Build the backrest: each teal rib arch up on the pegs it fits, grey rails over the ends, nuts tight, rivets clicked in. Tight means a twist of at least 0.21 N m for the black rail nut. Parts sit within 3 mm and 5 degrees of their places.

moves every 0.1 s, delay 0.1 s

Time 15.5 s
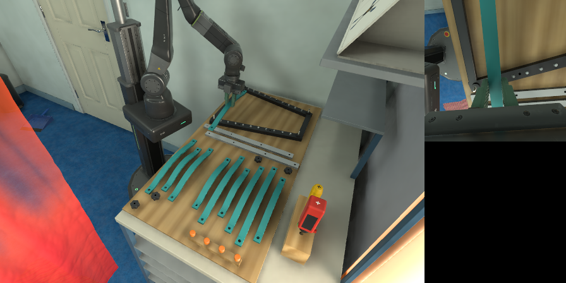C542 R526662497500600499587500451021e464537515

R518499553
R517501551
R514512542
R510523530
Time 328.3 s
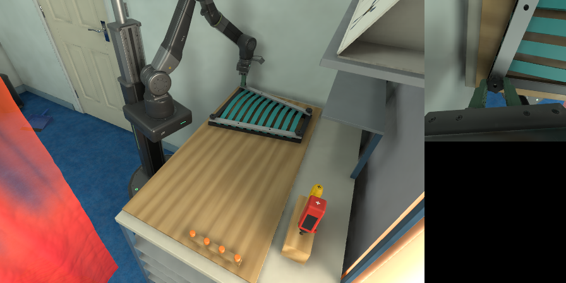C542 R549675565501600500453501412028e485551545

R499499498500561501500
R499499498501562501500
R499499498501562501500
R499499498501561501500
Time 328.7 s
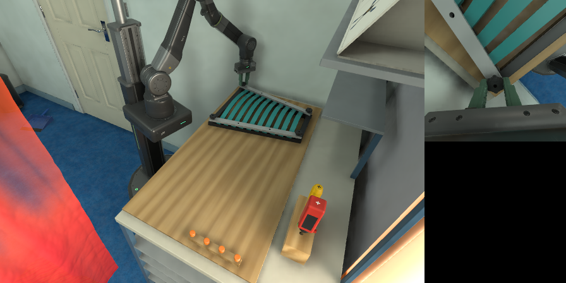C542 R549675565501600500402501482028e485551545

R499499498500561501500
R499499498500562501500
R499499498501562501500
R499499498501561501500
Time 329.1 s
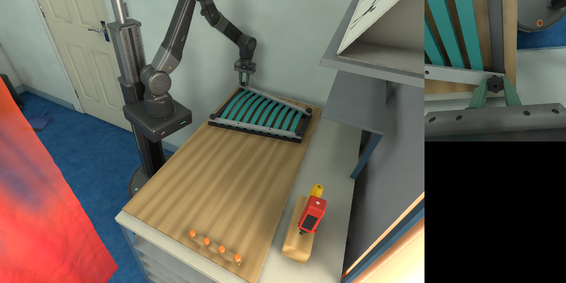C542 R549675565501600500425501566028e486551545

R498499498501561501500
R498499498501561500500
R498499498501562500500
R498499498501562500500
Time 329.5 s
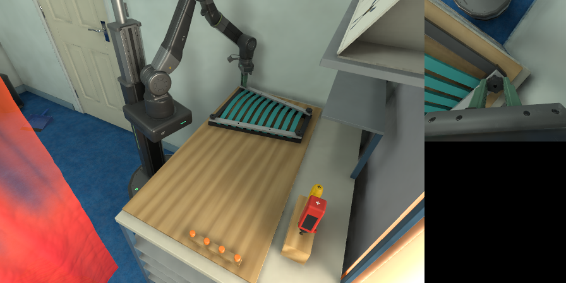C542 R549675565501600500504500600028e486551545

R498499498501557500515
R498499498501536500510
R499499498501514500500
hold
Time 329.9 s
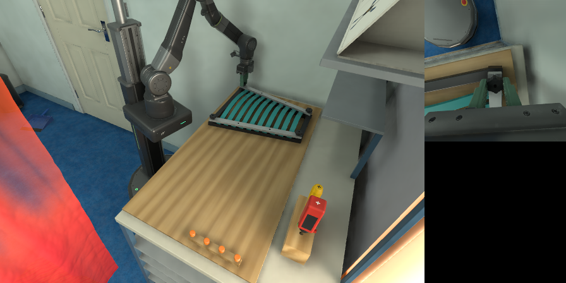C542 R549675565500600499564500577028e486551546

hold
R499499499
hold
hold
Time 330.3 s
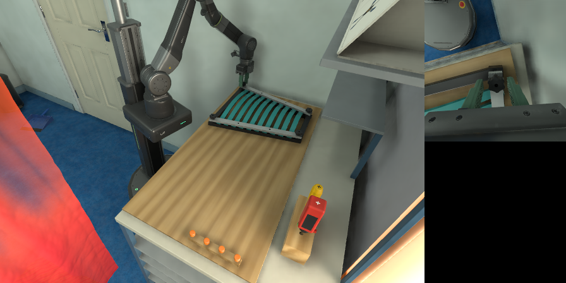C542 R548675565500600500564500577038e486551545

hold
hold
R499500500500481500500
R499500500500462500500
R500499499500454500500
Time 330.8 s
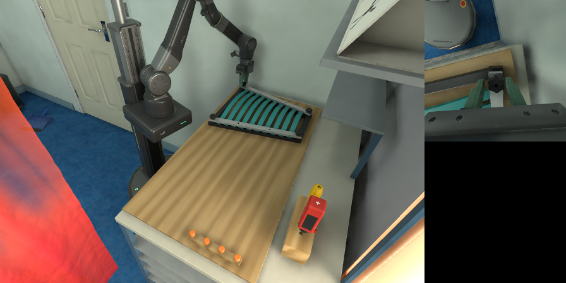C542 R548675565500600500549500587038e486551545

R500499499500453500500
R499499499500453500500
R499500499500456500500
R499499499500472499500
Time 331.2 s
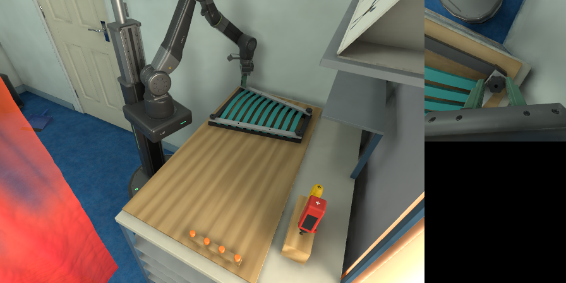C542 R548675565500600500482500598038e486551545

hold
R499499500500499500500
R500500500500500500462
hold
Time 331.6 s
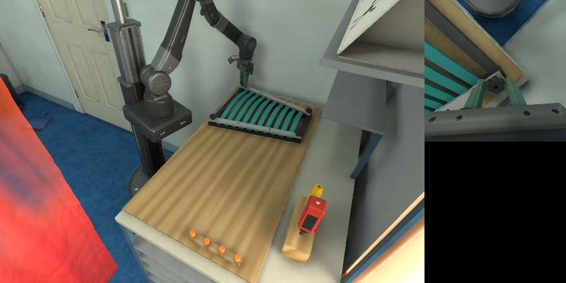C542 R548675565500600500466500594038e485551545

hold
hold
hold
hold
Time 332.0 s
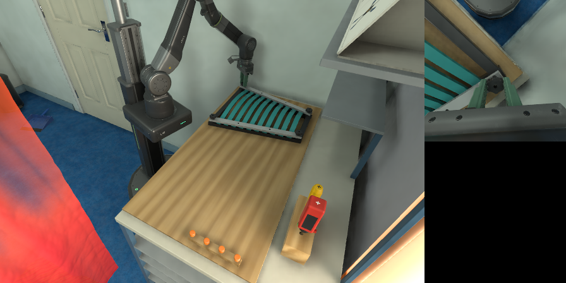C542 R548675565501600500466500594028e485551545

hold
hold
R500499498500509500500
R500499498500517500500
R500499498500522500500
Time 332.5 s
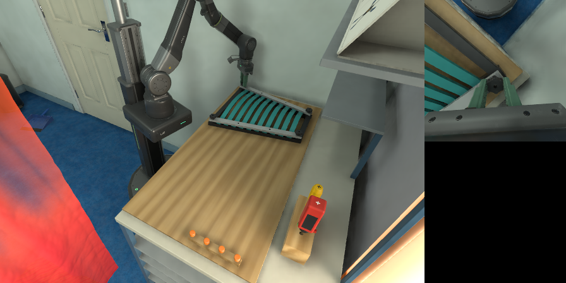C542 R548675565501600500477500597028e485551545

R500499498500525500500
R500499498500526500500
R500499498501526500500
R500499498501526500500
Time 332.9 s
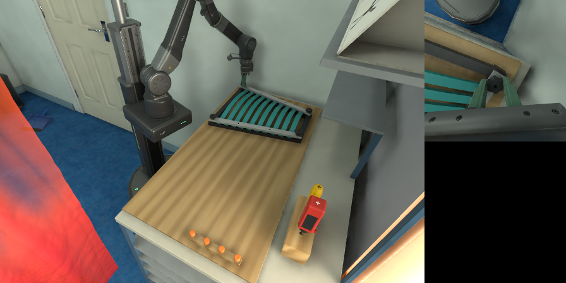C542 R548675565501600500513500599028e485551545

R500499498501526500500
R500499498501527500500
R500499498501525500500
R500499498501516500500
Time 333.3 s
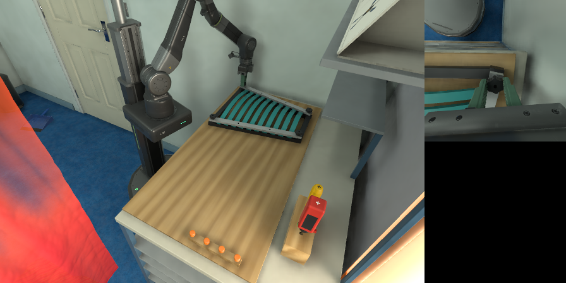C542 R548675565500600500547500588028e485551545

R500499498501508500500
hold
hold
R500500499500500500500
hold
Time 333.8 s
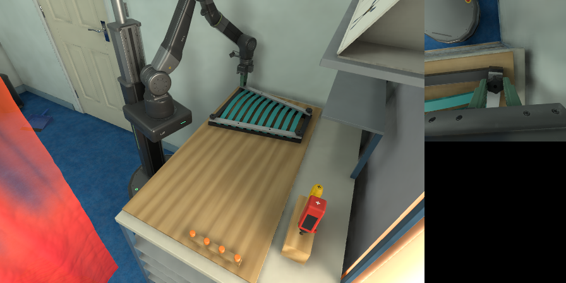C542 R548675565500600500551500586028e486551545

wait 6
R500500499500500500514
R500500499500500500512
hold
hold
hold
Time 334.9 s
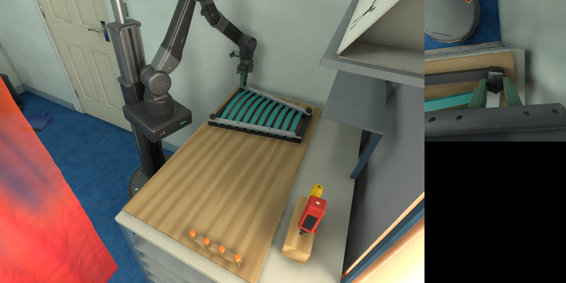C542 R549675565500600500551500586040e486551546

R499499500
hold
R498491497500501500500
R497478494
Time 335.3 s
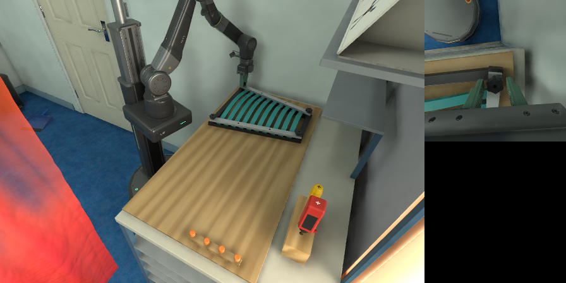C542 R548674565500600500552500586040e485550545

R494476480500503499500
R489486461500507499500
R486495449500510500500
R486498445500512500491
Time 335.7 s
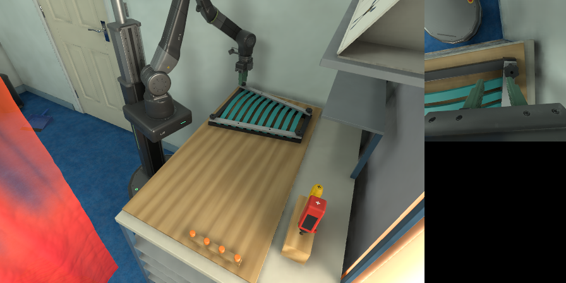C542 R544667551501600500559499581040e478545536

R486498445500512500500
R485498445500511500500
R486499446500511500500
R486499446499512500500
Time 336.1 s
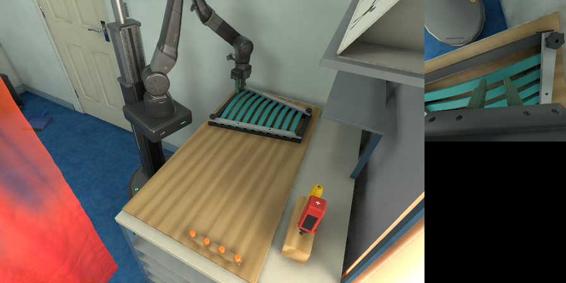C542 R538667528501600501572499569031e474541526

R485498445499512500500
R485498445499511500500
R486499445500511500500
R486499445500511500500
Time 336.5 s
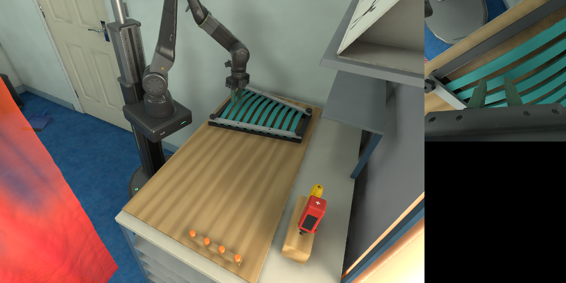C542 R532666504501600501583499556031e470539517

R486499445499511501500
R486498445499511501500
R486498445499512500500
R486498445499512500500
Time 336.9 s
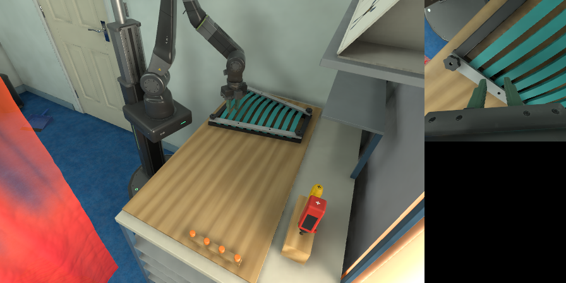C542 R526666481501600501591499540031e469539508

R486499445499511500500
R486499445499511500500
R486499445499511500500
R486499445499511500500
